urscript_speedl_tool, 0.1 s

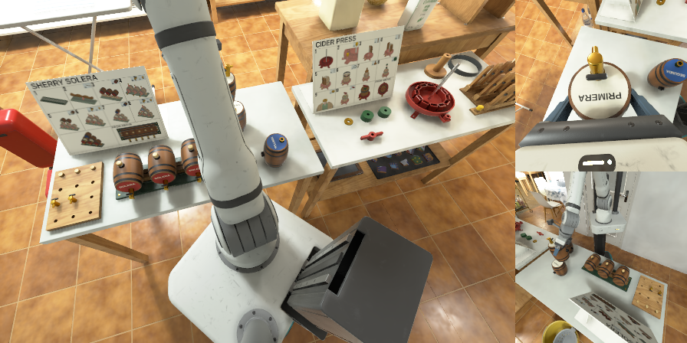R -131 564 655, 35 85 38, 63 8 -77, 98. Base. Head -55 61. Camera 833, 0 87 49, 100 0 0

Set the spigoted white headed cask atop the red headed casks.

speedl(in_tool([-0.259, 0.040, -0.095, 0.11, -0.69, 0.67]), a=5)
rq_move(52)
set_base([0.000, 0.000, 0.00])
set_head([0.00, 0.00])
